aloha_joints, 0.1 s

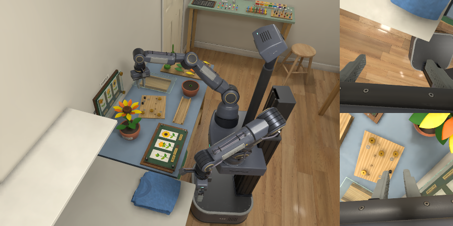R joints 5 53 39 35 -50 102 -105, 629 -223 293, 0 1 -100, 88 48 0, 25. L joints 9 -7 -23 107 -21 70 -27, 282 442 254, 0 0 -100, 0 -100 0, 110. Torso joints 498. Base. Camera 418 1011 1335, 1 -69 -72, -100 -4 2
[0.157, -0.124, -0.406, 1.871, -0.367, 1.214, -0.465, 1.00, 0.088, 0.932, 0.678, 0.617, -0.870, 1.784, -1.838, 0.23, 0.498, 0.000, 0.000, 0.000]

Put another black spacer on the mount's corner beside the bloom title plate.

[0.157, -0.125, -0.406, 1.871, -0.368, 1.214, -0.464, 1.00, 0.134, 0.957, 0.648, 0.501, -0.886, 1.809, -1.971, 0.23, 0.498, 0.000, 0.000, 0.000]
